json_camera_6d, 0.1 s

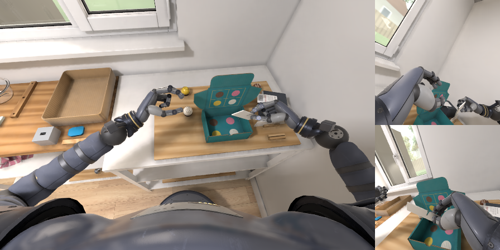R 246 -37 541, -86 16 48, -5 -97 25, 0, tips 15 40 124, 24 53 125, 7 53 125, -10 43 56, -22 42 51. L -26 -71 465, 99 4 13, -3 100 -4, 28, tips 15 -25 125, 23 -68 126, 6 -68 125, -10 -40 66, -21 -39 60. Base. Camera 638, 0 -51 -86
{"right": {"position": [0.246, -0.037, 0.541], "rotation": [-0.508, -0.189, -0.840, -0.047, -0.968, 0.247], "gripper": 0.000, "thumb": [0.015, 0.040, 0.124], "index": [0.024, 0.053, 0.125], "middle": [0.007, 0.053, 0.125], "ring": [-0.010, 0.043, 0.056], "little": [-0.022, 0.042, 0.051]}, "left": {"position": [-0.026, -0.071, 0.465], "rotation": [0.136, -0.039, -0.990, -0.034, 0.998, -0.044], "gripper": 0.028, "thumb": [0.015, -0.025, 0.125], "index": [0.023, -0.068, 0.126], "middle": [0.006, -0.068, 0.125], "ring": [-0.010, -0.040, 0.066], "little": [-0.021, -0.039, 0.060]}, "base": [0.000, 0.000, 0.000]}

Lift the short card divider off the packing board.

{"right": {"position": [0.200, -0.046, 0.530], "rotation": [-0.367, -0.161, -0.916, -0.022, -0.983, 0.182], "gripper": 0.000, "thumb": [0.017, 0.057, 0.118], "index": [0.022, 0.044, 0.122], "middle": [0.006, 0.046, 0.122], "ring": [-0.011, 0.043, 0.055], "little": [-0.022, 0.042, 0.050]}, "left": {"position": [-0.027, -0.071, 0.465], "rotation": [0.135, -0.039, -0.990, -0.034, 0.998, -0.044], "gripper": 0.028, "thumb": [0.015, -0.025, 0.125], "index": [0.023, -0.068, 0.126], "middle": [0.006, -0.069, 0.125], "ring": [-0.010, -0.040, 0.066], "little": [-0.021, -0.039, 0.060]}, "base": [0.000, 0.000, 0.000]}
